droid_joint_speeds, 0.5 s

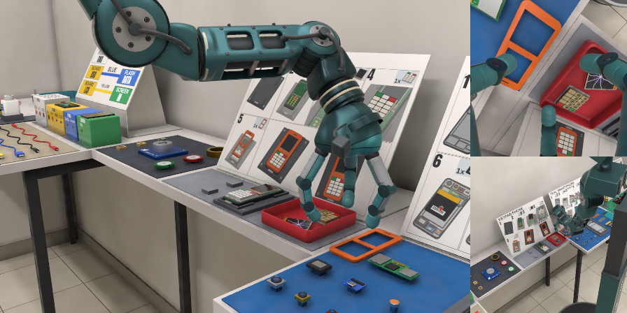R joints 39 19 71 -37 -76 -107, 376 -320 46, 0 1 -100, 29 96 1, 75, tips 0 -46 152, 39 23 152, -40 23 152. Torso joints 812. Base. Camera -263 -535 310, 81 52 -26, 53 -85 -2

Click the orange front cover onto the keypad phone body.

[0.09, 0.10, -0.17, -0.01, 0.04, 0.06, 0.49, 0.000, 0.000, 0.000, 0.000, 0.000, 0.000, 0.000, 0.000, 0.000, 0.000, 0.000, 0.000, 0.000]
